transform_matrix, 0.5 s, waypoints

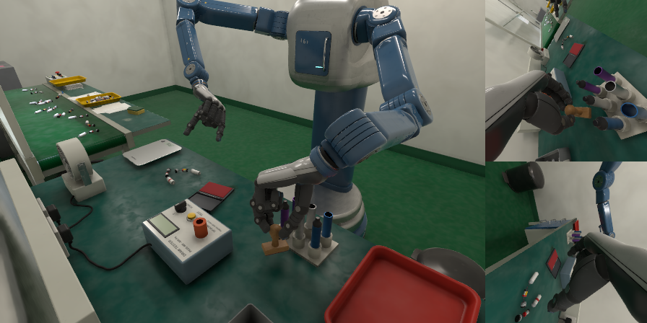R 744 -90 145, 68 21 -70, -28 96 2, 90, tips 21 -10 177, 22 142 178, 9 61 105, -14 57 94, -31 56 85. L 921 426 110, 34 3 -94, -10 99 0, 21, tips 21 -45 176, 34 -90 178, 9 -86 176, -15 -61 79, -31 -59 72. Camera 1307 745 564, -59 -65 -48, -72 69 -5
right matrix: -0.677 -0.279 0.681 0.744 -0.183 0.960 0.212 -0.090 -0.713 0.019 -0.701 0.145; gripper: 0.090; thumb: 0.021 -0.010 0.177; index: 0.022 0.142 0.178; middle: 0.009 0.061 0.105; ring: -0.014 0.057 0.094; little: -0.031 0.056 0.085
left matrix: -0.936 -0.103 0.337 0.921 -0.098 0.995 0.030 0.426 -0.339 -0.005 -0.941 0.110; gripper: 0.021; thumb: 0.021 -0.045 0.176; index: 0.034 -0.090 0.178; middle: 0.009 -0.086 0.176; ring: -0.015 -0.061 0.079; little: -0.031 -0.059 0.072

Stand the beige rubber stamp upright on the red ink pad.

right matrix: -0.677 -0.279 0.681 0.744 -0.182 0.960 0.212 -0.091 -0.713 0.020 -0.701 0.145; little: -0.030 0.056 0.085
left matrix: -0.933 0.185 0.308 0.887 0.175 0.983 -0.060 0.243 -0.313 -0.002 -0.950 0.142; gripper: 0.006; thumb: 0.022 -0.054 0.174; index: 0.033 -0.083 0.176; middle: 0.009 -0.084 0.176
